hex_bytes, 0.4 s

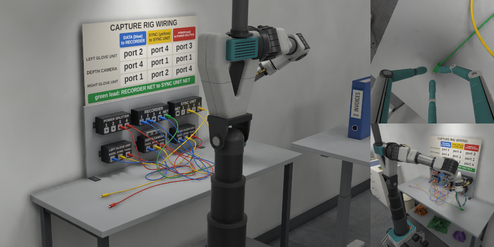R 258 780 2533, 27 95 15, -83 15 54, 27, tips 0 -20 199, 18 10 200, -17 10 199. Base. Camera 843, 0 26 97, 100 -1 0

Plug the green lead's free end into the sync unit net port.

8477FF8A46A197B7B4D85800800800800800800800800800800800800
